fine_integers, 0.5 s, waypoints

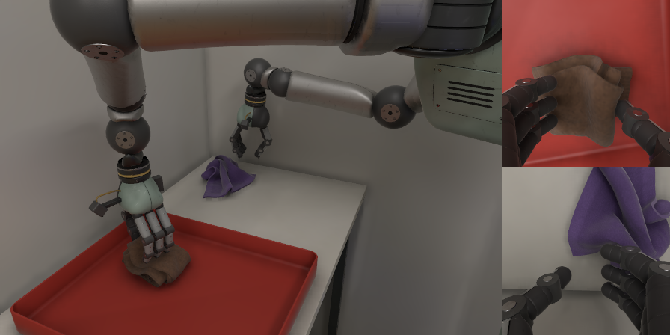R 674 -45 892, 12 2 -99, 81 57 11, 30, tips 0 -25 145, 23 23 147, 0 23 146, -23 23 147. L 505 395 868, -4 0 -100, 100 4 -4, 59, tips 0 39 145, 23 -38 147, 0 -38 147, -23 -38 147. Base. Camera -138 696 1357, 67 -61 -43, -68 -74 0
67366,-4508,89242,14008,26967,1083,3036,0,-2480,14536,2303,2318,14668,0,2327,14637,-2303,2266,14651,50538,39453,86784,-21544,-22493,463,5880,0,3860,14534,2303,-3775,14679,0,-3790,14655,-2303,-3773,14679,0,0,0

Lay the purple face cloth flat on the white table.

67348,-4513,89256,14008,26968,1091,3005,0,-2471,14544,2303,2310,14696,0,2337,14644,-2303,2240,14657,50520,39396,92145,-21740,-22530,185,7915,0,4929,14532,2303,-4774,14678,0,-4739,14654,-2303,-4773,14678,1,-5,0
